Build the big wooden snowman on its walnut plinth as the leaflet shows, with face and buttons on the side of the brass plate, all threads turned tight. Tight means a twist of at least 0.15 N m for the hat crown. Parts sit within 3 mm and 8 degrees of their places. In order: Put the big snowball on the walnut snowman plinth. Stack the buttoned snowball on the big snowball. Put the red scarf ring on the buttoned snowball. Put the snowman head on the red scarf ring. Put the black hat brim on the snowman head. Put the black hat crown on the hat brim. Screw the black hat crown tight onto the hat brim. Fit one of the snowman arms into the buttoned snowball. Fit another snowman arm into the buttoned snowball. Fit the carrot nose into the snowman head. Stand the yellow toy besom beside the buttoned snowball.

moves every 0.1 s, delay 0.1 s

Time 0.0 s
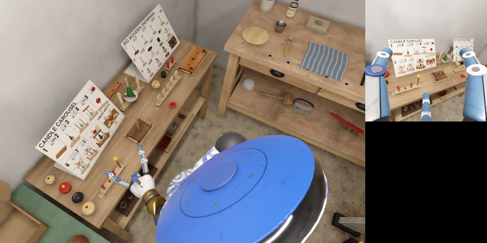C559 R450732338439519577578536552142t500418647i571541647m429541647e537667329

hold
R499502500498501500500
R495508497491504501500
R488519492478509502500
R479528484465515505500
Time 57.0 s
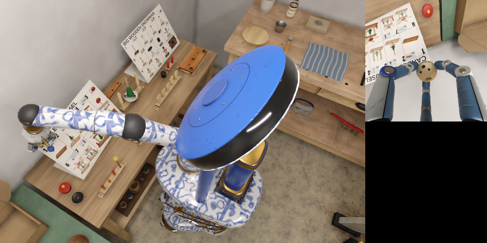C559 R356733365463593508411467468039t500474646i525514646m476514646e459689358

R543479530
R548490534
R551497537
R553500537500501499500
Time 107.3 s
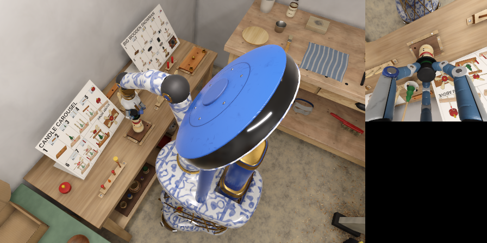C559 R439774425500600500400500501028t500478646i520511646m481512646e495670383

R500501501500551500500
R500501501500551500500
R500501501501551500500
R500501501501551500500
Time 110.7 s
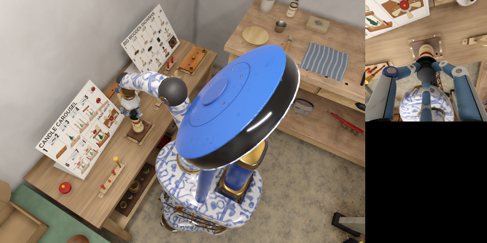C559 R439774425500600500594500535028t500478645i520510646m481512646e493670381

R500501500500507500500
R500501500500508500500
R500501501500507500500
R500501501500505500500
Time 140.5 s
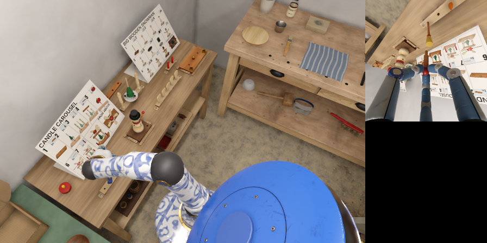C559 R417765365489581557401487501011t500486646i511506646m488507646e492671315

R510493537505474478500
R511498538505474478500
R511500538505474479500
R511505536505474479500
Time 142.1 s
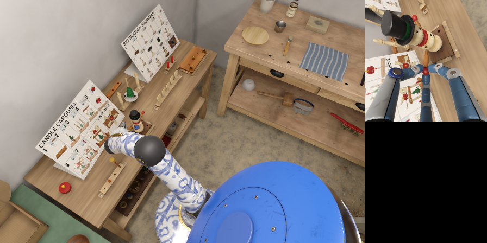C559 R428787405497575566505566425011t500486646i511506646m488507646e477681332

hold
hold
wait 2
R502500501500499500500
R503500502501499500500
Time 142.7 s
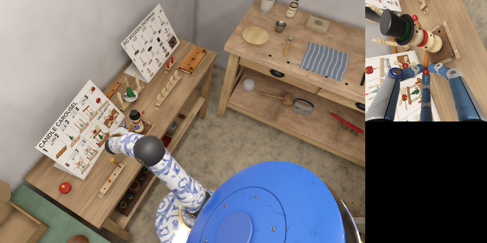C559 R428788405497575566506566425011t500486646i511506646m488507646e476682332

R504500503501499500500
R503500502
R502500502
R502500501501499500500
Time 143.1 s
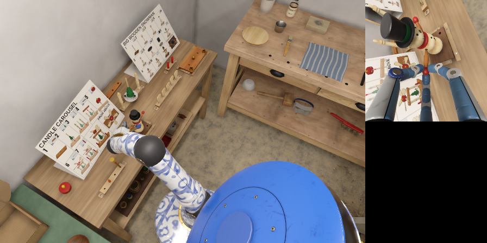C559 R429788406496574567507567426011t500486646i511506646m488507646e477681332

hold
hold
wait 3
R500501501
R500502502
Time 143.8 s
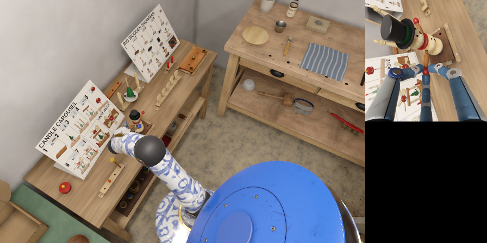C559 R430788407495574567508568427011t500486646i511506646m488507646e477681332

R499502503
R499502502
R499502502
hold
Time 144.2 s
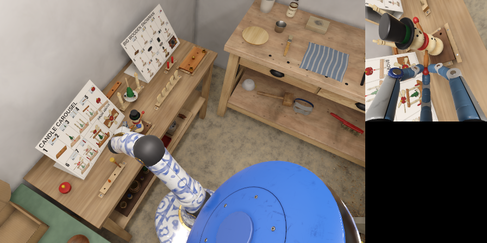C559 R429789408495574567508568427011t500486646i511506646m488507646e476682333

R500501501
R501502502
R502502503
R503501504
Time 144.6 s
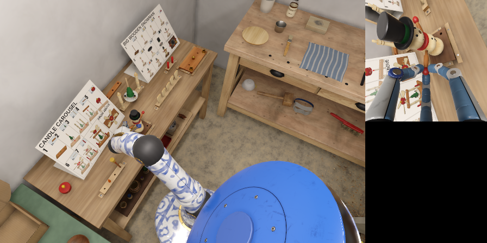C559 R429790408495574567508568427011t500486646i511506646m488507646e475683333

R503501504
R503502504
R502502504
R502502503
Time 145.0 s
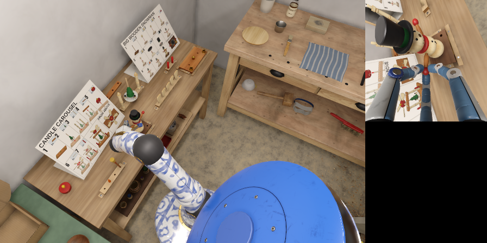C559 R430791410495574567508568427011t500486646i511506646m488507646e475683334

R501501502
R501500501
R501500501
hold
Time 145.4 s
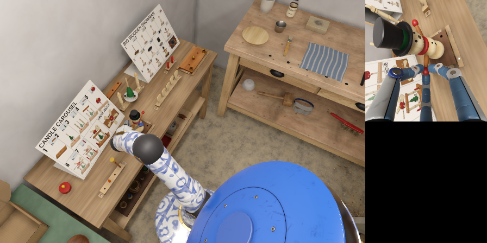C559 R431791411495574567508568427011t500486646i511506646m488507646e475683335

hold
Rt500507496i492494495m509496495
Rt500502499i497498499m503498499
Rt500499500i501500500m499500500
Rt500499500i501501500m499500500
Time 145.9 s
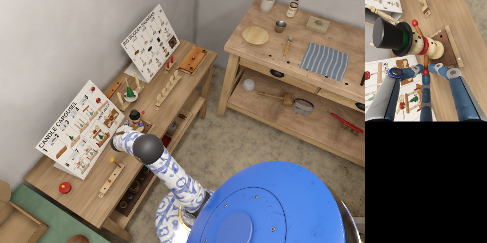C559 R431791411495574567508568427012t500486646i511506646m488507646e475683335

Rt500498500i502501500m499501500
Rt500498500i502501500m499501500
Rt500497500i502501500m498501500
Rt500498500i503502500m498501500
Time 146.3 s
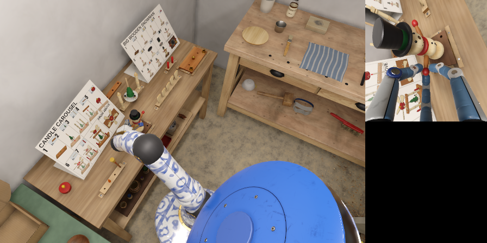C559 R431791411495574567508568427016t500484646i513508646m486508646e475683335

Rm498501500
Rt500499500m498501500
Rt500499501i501501500
Rt500499501i501501500
hold
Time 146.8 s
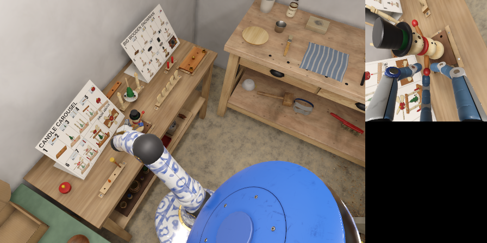C559 R431791411495574567508568427023t500481647i517510646m483510646e475683335

hold
R500497498
R500493493
R499484484499500500500
R496475474498500499500
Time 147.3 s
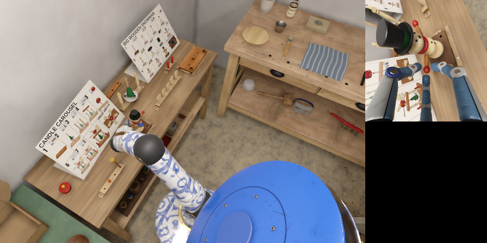C559 R431788408495574567508567426023t500480647i517510646m483510646e478681332

R491471464496499498500
R485471456494499498500
R480477450490499498500
R477485446487498498500
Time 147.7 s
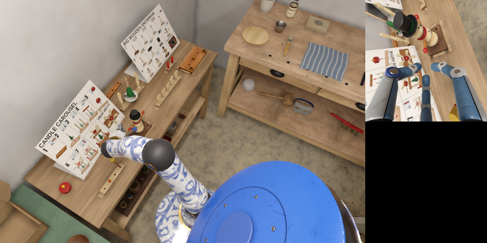C559 R425776389496579561510561421023t500480647i517510646m483510646e486675325

R476494445484498497500
R476501445481498497500
R478512449478498498500
R480524455476497498500
